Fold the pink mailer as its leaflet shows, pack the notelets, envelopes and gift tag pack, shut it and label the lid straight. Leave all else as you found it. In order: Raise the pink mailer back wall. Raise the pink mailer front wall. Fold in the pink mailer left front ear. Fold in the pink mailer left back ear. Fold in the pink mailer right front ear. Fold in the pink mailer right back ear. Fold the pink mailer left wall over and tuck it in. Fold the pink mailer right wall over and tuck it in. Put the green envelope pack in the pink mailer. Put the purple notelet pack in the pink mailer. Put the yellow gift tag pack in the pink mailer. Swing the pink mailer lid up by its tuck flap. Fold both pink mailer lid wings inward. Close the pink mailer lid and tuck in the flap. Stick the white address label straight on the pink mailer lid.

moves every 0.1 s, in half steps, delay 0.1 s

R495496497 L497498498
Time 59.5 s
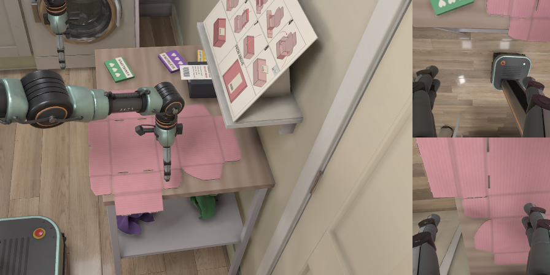C550 R493767452500600500484500599126t500425646i512574647m488574647e430677415 L406745538500600500516500401126t500575645i512426647m488426647e330685563

L498498496
L500498493498498499500
L499500486494496499500
L501502475488494497500
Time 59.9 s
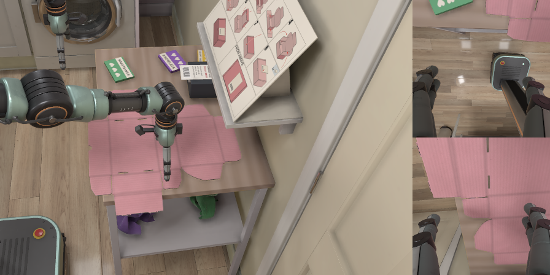C550 R493767452500600500484500599126t500425646i512574647m488574647e429676415 L406746538500600499517499401126t500575645i512426647m488426647e330686562

L502502466483492497500
L504502455479490496500
L506502445474486496500
L508500437468482495500
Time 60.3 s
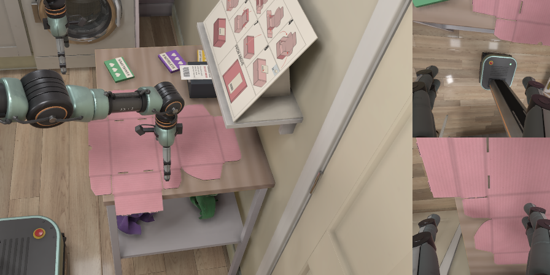C550 R493767452500600500484500599126t500425646i512574647m488574647e430676415 L407747530503599486523485404126t500575645i512426647m488426647e329687562

L511496429464478494500
L512490423460476497500
L515484418454472498500
L518474417449468499500
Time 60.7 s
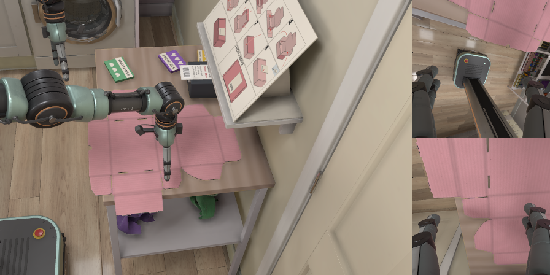C550 R493767452500600500484500599126t500425646i512574647m488574647e430676415 L410746514510591461537460416126t500575645i512426647m488426647e327690559

L522466418446464500500
L527456418444460503500
L532448421438458506500
L537438431433454510500
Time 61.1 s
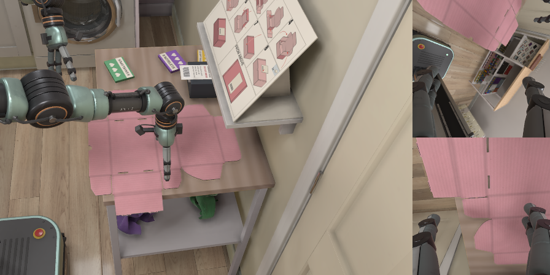C550 R493767452500600500484500599126t500425646i512574647m488574647e429676415 L416738496524570433557434451126t500575645i512426647m488426647e325693556

L542432446431452514500
L548426459426448521500
L550428479424448524500
L553430497421444526500
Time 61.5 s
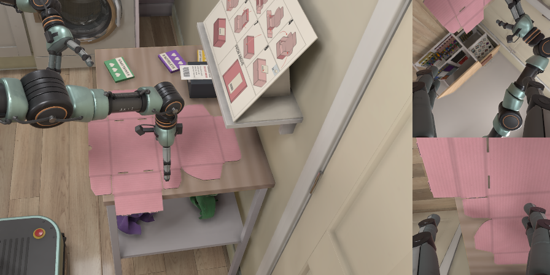C550 R493767452500600500484500599126t500425646i512574647m488574647e429676415 L426723486545535418572432511126t500575645i512426647m488426647e322698551

L556436516416442530500
L556446535413444535500
L552462553411446537500
L547482569409444541500
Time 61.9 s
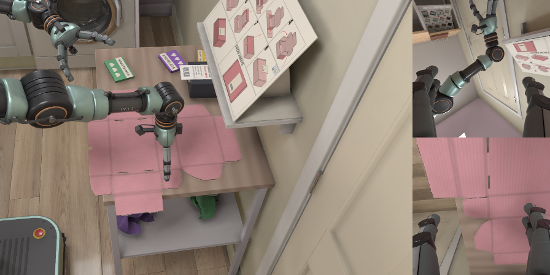C550 R493766452500600500484500599126t500425646i512574647m488574647e429676415 L439710492573501432567476571126t500575645i512426647m488426647e318702545

L539504578407444544500
L529526586403446546500
L519550584406448546500
L508566578408450547500
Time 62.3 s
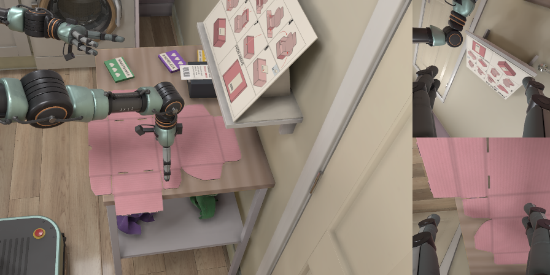C550 R493766452500600500484500599126t500425646i512574647m488574647e429676415 L447712510595495468530549582126t500575645i512426647m488426647e313705537

L499576567409452545500
L494580555413456543500
L495576539419464537500
R498498496 L497566524424470533500
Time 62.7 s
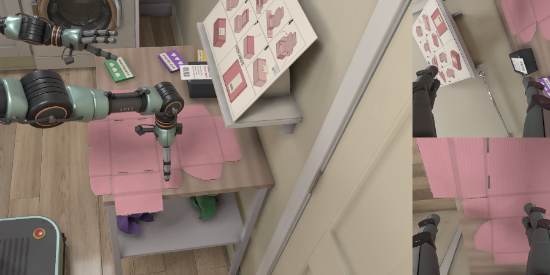C550 R493766452500600500484500599126t500425646i512574647m488574647e429676415 L448729524599516498486592536126t500575645i512426647m488426647e311709530

L500556512428474529500
L504546500434480527500
L508538491438484525500
L507534481438486525500
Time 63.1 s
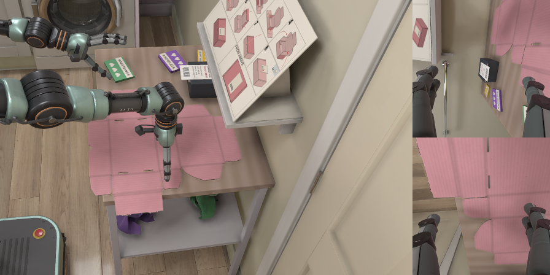C550 R493767452500600500484500599126t500425646i512574647m488574647e429677415 L448742526593536501464592483126t500575645i512426647m488426647e314711527

L507528474440490524500
L507522466445494525500
L507516462448496524500
L506510459450498524500
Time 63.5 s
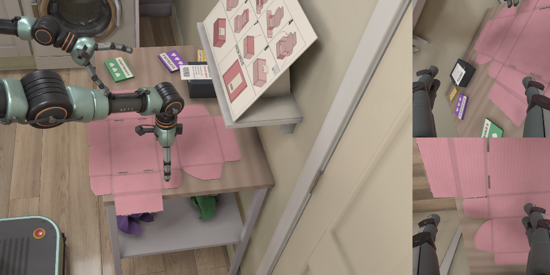C550 R493767452500600500484500599126t500425646i512574647m488574647e429677415 L450748521586550489452569445126t500575645i512426647m488426647e319714527

L507504458454502521500
L506496456457506520500
L503490457461506518500
L502486459463508517500
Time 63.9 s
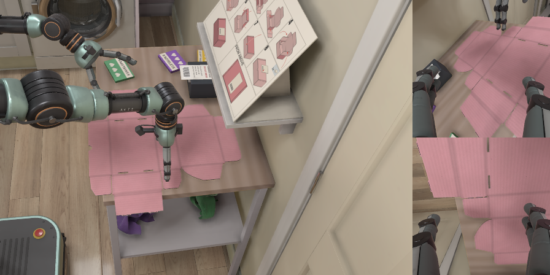C550 R493767452500600500484500599126t500425646i512574647m488574647e429677415 L452749511577556470443539428126t500575645i512426647m488426647e326716527

L501484461466508517500
L500480462470510514500
L498478466474510512500
L498478468478508510500
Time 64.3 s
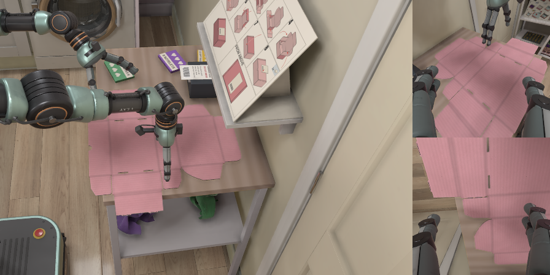C550 R493767452500600500484500599126t500425646i512574647m488574647e429677415 L452746503568555452435515425126t500575645i512426647m488426647e332717528

L496478472479508508500
L496480476481508507500
L497482482487506506500
L497486486491504504500
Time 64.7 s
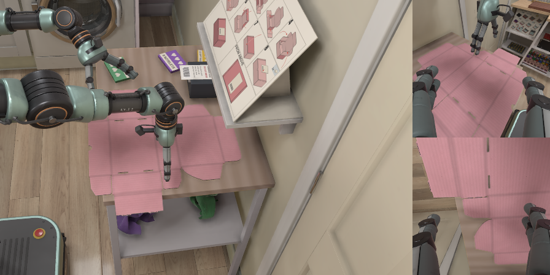C550 R493767452500600500484500599126t500425646i512574647m488574647e429677415 L451742498562552441431500428126t500575645i512426647m488426647e335717529

L496490488493504503500
L497494493496502502500
hold
hold
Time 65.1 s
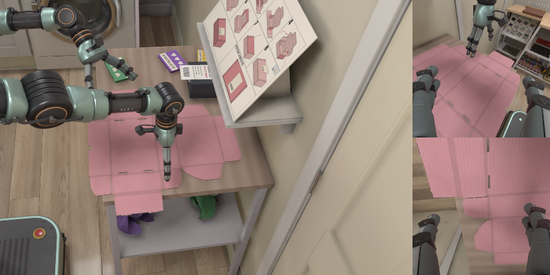C550 R493767452500600500484500599126t500425646i512574647m488574647e429677415 L451740496559550437429495429126t500575645i512426647m488426647e337717529

hold
hold
L498496496
L496496495
L496496495
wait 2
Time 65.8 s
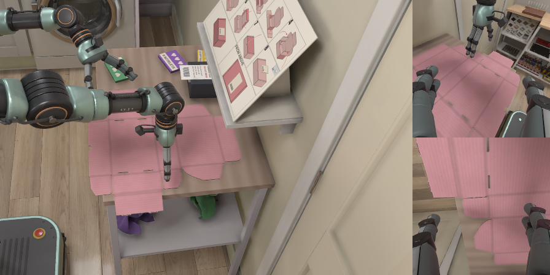C550 R493767452500600500484500599126t500425646i512574647m488574647e429677415 L451740496560550437429495429126t500575645i512426647m488426647e336717529

hold
R503496495506510499500t500508500i500492500m500492500e482536491 Lt500492500i500509500m500509500
R508494491511520497500t500512500i500488500m500488500 Lt500488500i500512500m500512500
R510496487514526497500t500511500i500489500m500489500 Lt500489500i500511500m500511500
R513494487515526495500t500503501i500499500m500499500 Lt500497501i500501500m500501500
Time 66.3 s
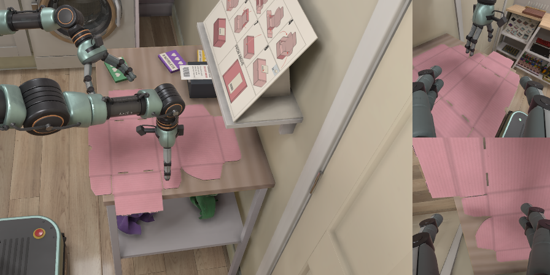C550 R494766452501600503490497599117t500432646i512566647m488566647e426684414 L451740496560550437429495429117t500568646i512434647m488434647e336718529

R516496486517528496500t500512502i500491502m500491502 Lt500488503i500509502m500509502
R530494478522542495500t500500499i500498499m500498499 Lt500500499i500502500m500502500
R545492469530556493500t500500498 Lt500500498
R547490458535560493500t500500499i500499500m500499500 Lt500503498i500499499m500499499
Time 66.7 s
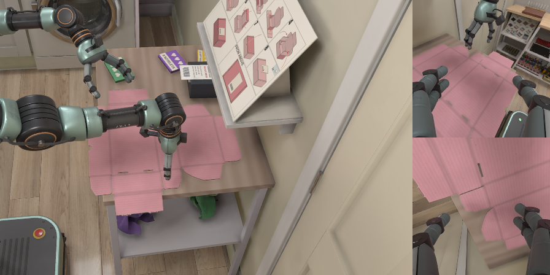C550 R499766450506599515514484598099t500442647i512558648m488558648e424691409 L451740496560550437429495429100t500558648i512441648m488441648e336718529

R544484447536560494500t500518501i500487501m500487501 Lt500486501i500511501m500511501
R536478442536560494500t500500499i500501500m500501500 Lt500499500i500499499m500499499
R528474435538560495500t500496499 Li500498499m500498499
R517470433542558497500
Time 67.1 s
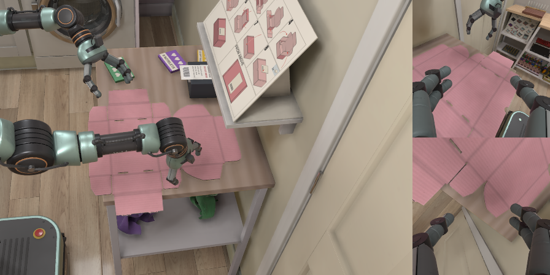C550 R509763440521592533552460576087t500449647i512552648m488552648e420701399 L451740496559550437429495429091t500554647i512446648m488446648e336718529

R506466429543558498500
R489466425546556502500
R475462426548552506500t500499500
R453462431551548513500
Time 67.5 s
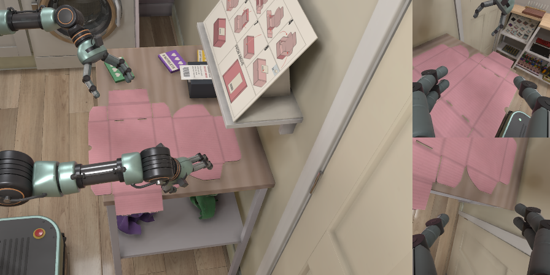C550 R511756426539579547575443534103t500440645i512560647m488560647e410712385 L451740496559550437429495429103t500561646i512441646m488441646e336718529

R436462440552544518500
R414466449554538524500
R399468462554532531500
R387472473552526537500
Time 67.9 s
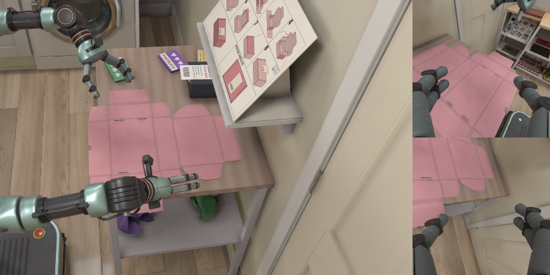C550 R499748414548564560585450486104t500439645i512560647m488560647e392721367 L451740496559550437429495429103t500561646i512441646m488441646e336718529

R378474484551522543500
R374474495548516548500
R381474502543512548500
R425484503526506530500
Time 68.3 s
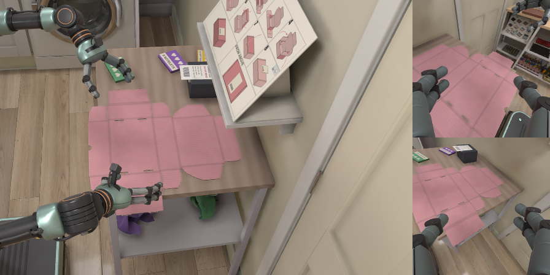C550 R474742410541554573590487459104t500439645i512560647m488560647e373720349 L451740496560550437429495429103t500561646i512441646m488441646e337718529

R473494502509500512500
hold
hold
hold
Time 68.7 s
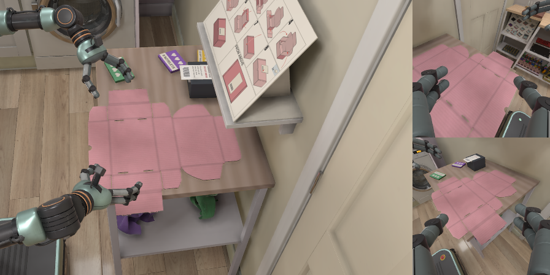C550 R464740411536551578590505456104t500439645i512560647m488560647e367718343 L451740496560550437429495429103t500561646i512441646m488441646e337718529

hold
R495498497
R495498497 L496498500
L497498501
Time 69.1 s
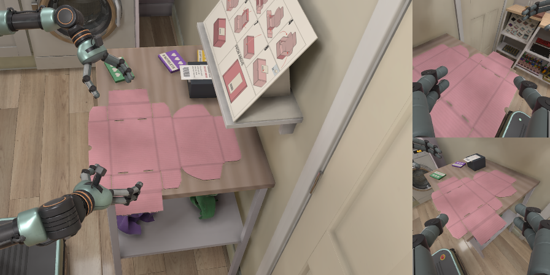C550 R464740411536551579590504456104t500439645i512560647m488560647e367718343 L451740496560550437429495429103t500561646i512441646m488441646e337718529

hold
hold
hold
B503504501
B510515503
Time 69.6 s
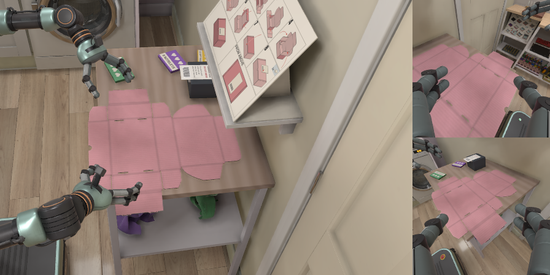C550 R464740411536551578590504456104t500439645i512560647m488560647e367718342 L451740496560550437429495429103t500561646i512441646m488441646e336718529

B518529505
R503498511500500500500 B525540507
B527543507
B526541507
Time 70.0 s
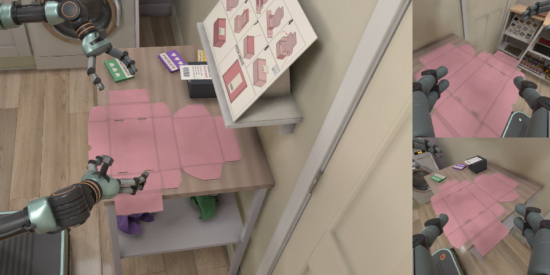C550 R468740422535550579590505457104t500439645i512560647m488560647e373718354 L454739507561551438430496428103t500561646i512441646m488441646e340717540

B520532506
B510516503
hold
hold
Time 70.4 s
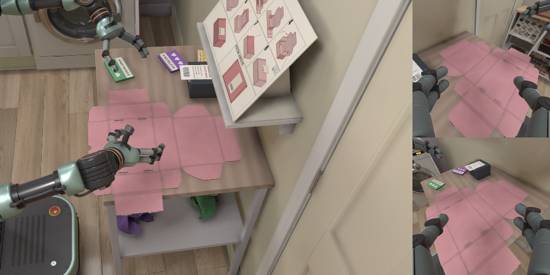C550 R476740443533551579591505459104t500439645i512560647m488560647e380718369 L460741527561550439432495427103t500561646i512441646m488441646e344717555

hold
hold
hold
hold
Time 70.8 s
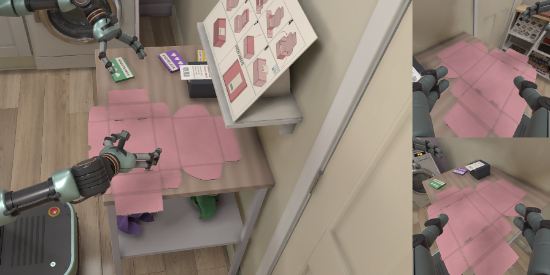C550 R474740438534550580591505459104t500439645i512560647m488560647e380718368 L459740523561551439431496427103t500561646i512441646m488441646e344717554

hold
hold
hold
hold
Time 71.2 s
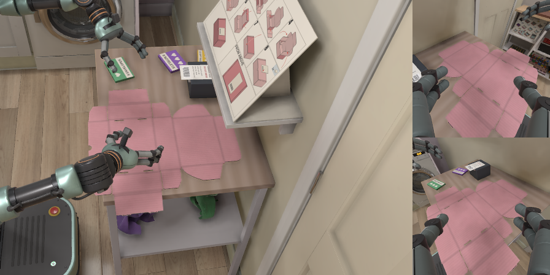C550 R475740440534550580591505459104t500439645i512560647m488560647e380718369 L459740525561550439431495427103t500561646i512441646m488441646e344717555

R499500502 L499500502
R499508502e502510501 L499508502e503510499
R500522500e500524500 L500522500e501524498
R498536499e500538500 L498538499e501538498
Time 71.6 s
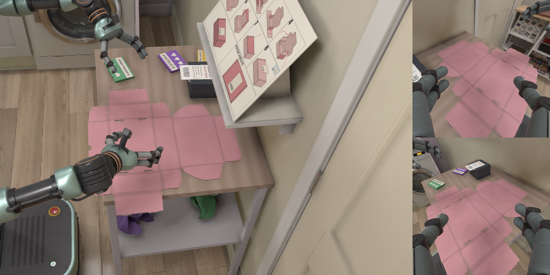C550 R475740440534550580591504459104t500439645i512560647m488560647e380718369 L459741525561550439431495427103t500561646i512441646m488441646e344718555

R498548499e499546504 L498548499e501546496
R498554499e497548505 L498552499e501546496
R497546501e499544502 L498544499e499544497
R497542501e500544500 L497542501e500544500
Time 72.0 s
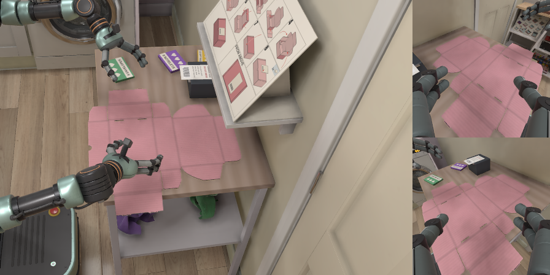C550 R475750440534550580591505459104t500439645i512560647m488560647e380727369 L459751524561550439432495427103t500561646i512441646m488441646e344727554

R498538499e500542500 L497540501e500542500
R498540499e502542501 L498540499e500542500
R498538499e500542500 L498538499e500542500
R498538499e501544498 L498538499e502542501
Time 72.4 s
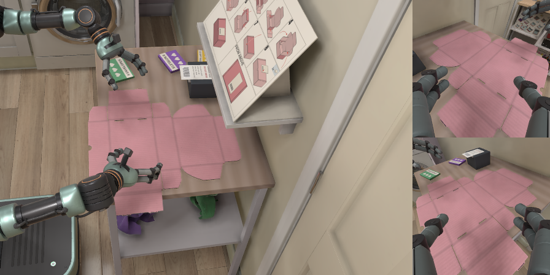C550 R475759440534550580591505459104t500439645i512560647m488560647e380736369 L459760524561550439432495427103t500561646i512441646m488441646e344736554

R498530499e503542495 L498530499e501540506
R497516501e503528495 L498514499e501526506
hold
L497498501
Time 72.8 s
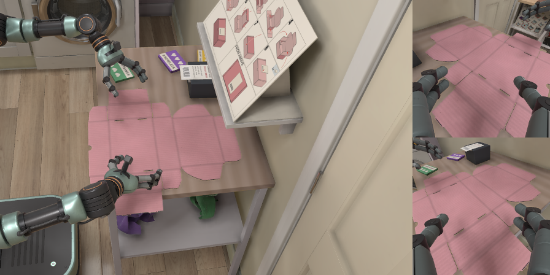C550 R475766440534550580591505459104t500439645i512560647m488560647e380744369 L459766524561550439432495427103t500561646i512441646m488441646e344744554

R498498499
hold
hold
E488508
E465525
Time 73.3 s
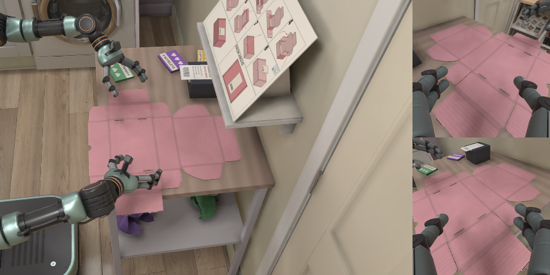C550 R475766440534550580591505459104t500439645i512560647m488560647e380744368 L459766524561550439431495427103t500561646i512441646m488441646e344744555

E442541
E434548
E449537
hold
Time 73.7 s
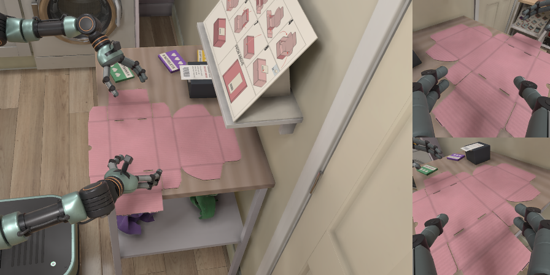C550 R475766440534550580591505459104t500439645i512560647m488560647e380744368 L459766524561550439432495427103t500561646i512441646m488441646e344744555

hold
hold
hold
hold
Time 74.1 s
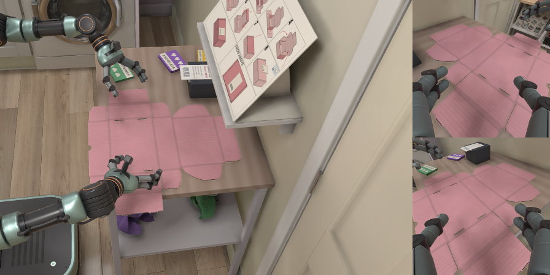C550 R475766440534550580591505459104t500439645i512560647m488560647e380744369 L459766524561550439432495427103t500561646i512441646m488441646e344744555

hold
R513522506 L515520498
R528544512 L533544495
R535556517 L540556491498502499500
R531556514500502500500 L536554492
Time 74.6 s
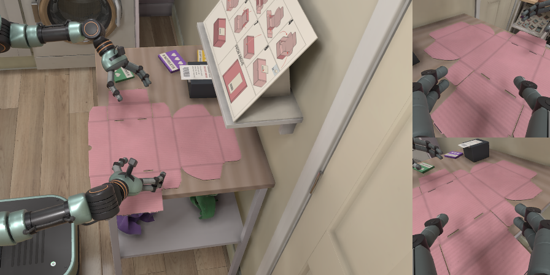C550 R479772442533550580591505459104t500439645i512560647m488560647e382746373 L464772524561550439431495427103t500561646i512441646m488441646e348746550

R517548507 L521546494
R503536503 L505536497
R498528501 L496530499
R498526501 L496528499
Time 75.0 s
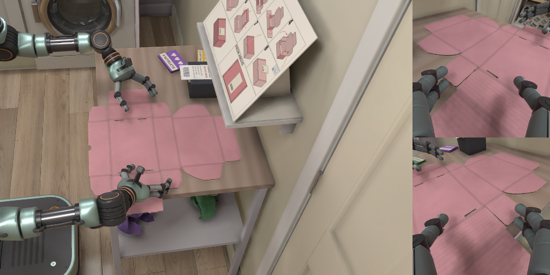C550 R482782443534550580591505458104t500439645i512560647m488560647e385748381 L468782523561550438431495428103t500561646i512441646m488441646e354748544

R498528499 L498528499
R498526499 L498526499
R496516499 L498516499
hold
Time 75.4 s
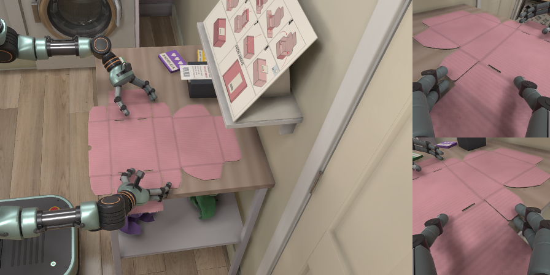C550 R482786443535550580591504458104t500439645i512560647m488560647e385749383 L468786523562549438431496428103t500561646i512441646m488441646e354749543

hold
Lm500500501
R494506498 L494508498
R476502497 L476504484
R454500494m500499500 L454502472
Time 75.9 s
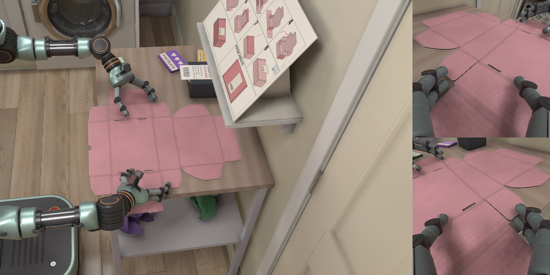C550 R482787443535549580591503458105t500439645i512560647m488561647e384749383 L468787522562549439431497428103t500561646i512441646m488440646e354749542

R437498487 L435500468
R435498480m500496501 L427500472m500506501
R447500482m500496501 L441500480m500507501
R464500489 L458502487m500506501
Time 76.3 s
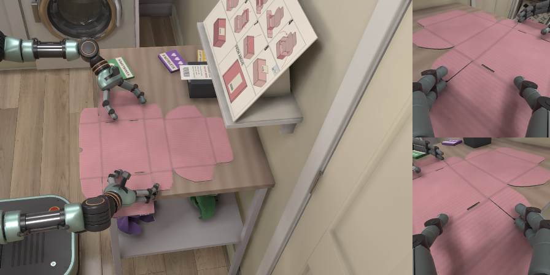C550 R472786441535550579591504458105t500439645i512560647m488561646e374748377 L457786517562550439431497428105t500561646i512441646m488436646e343749540

R483500495m500497500 L479502494m500506501
hold
Lm500506501
hold
